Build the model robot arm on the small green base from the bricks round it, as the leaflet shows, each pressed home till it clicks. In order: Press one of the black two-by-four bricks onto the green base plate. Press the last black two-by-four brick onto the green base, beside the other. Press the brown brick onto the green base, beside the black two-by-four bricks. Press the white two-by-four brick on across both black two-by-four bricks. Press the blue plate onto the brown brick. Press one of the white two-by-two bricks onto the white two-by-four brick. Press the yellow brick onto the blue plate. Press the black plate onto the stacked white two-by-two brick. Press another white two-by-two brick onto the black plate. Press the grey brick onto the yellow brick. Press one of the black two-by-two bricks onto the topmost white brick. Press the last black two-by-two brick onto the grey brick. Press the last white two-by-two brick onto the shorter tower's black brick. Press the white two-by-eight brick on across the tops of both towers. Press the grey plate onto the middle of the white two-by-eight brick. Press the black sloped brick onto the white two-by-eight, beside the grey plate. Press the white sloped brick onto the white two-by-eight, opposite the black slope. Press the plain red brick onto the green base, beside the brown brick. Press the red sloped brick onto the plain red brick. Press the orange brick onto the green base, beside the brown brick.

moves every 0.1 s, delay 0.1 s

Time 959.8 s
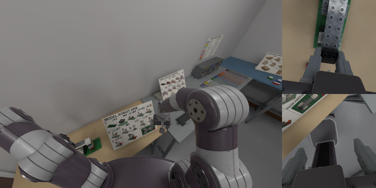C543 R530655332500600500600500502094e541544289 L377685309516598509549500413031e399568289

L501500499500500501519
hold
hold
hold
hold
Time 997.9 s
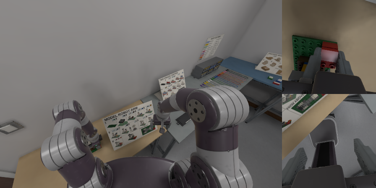C543 R530656332500600500600500502094e541544289 L411712321492600495550499413031e422586313

L500499497
L501499498
L502499500
L501504501
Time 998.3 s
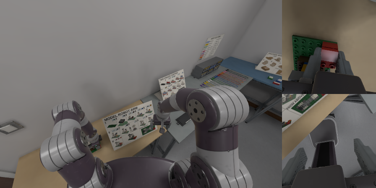C543 R530656332500600500600500502094e541544289 L411712320492600495550499413031e423586313

L501509500
L500508499
hold
L500503499
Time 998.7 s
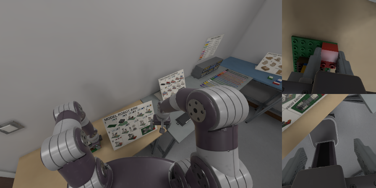C543 R530656332500600500600500502094e540544290 L410713321492600495550500413031e422587314

L500500499
L500499499
hold
L501499499
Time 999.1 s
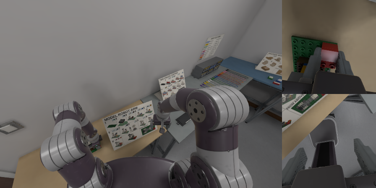C543 R530656332500600500600500502094e541544289 L411713320492600495550500413031e423587313

hold
L501499499500500500519
hold
hold
hold
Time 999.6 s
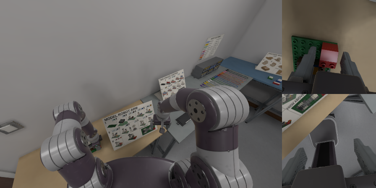C543 R530656332500600500600500502094e541544289 L411713320492600495550499413050e423587313

L501497499
L501487499
L500475500
L499463503501497499500
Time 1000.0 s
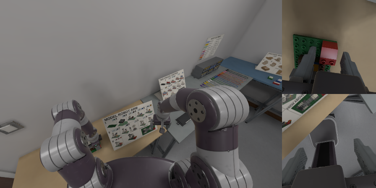C543 R530656332500600500600500502094e541544289 L411708320492600495550500413050e423581313

L498457507501493498500
L495460510501490498500
L491469511501489498500
L489473512501488498500
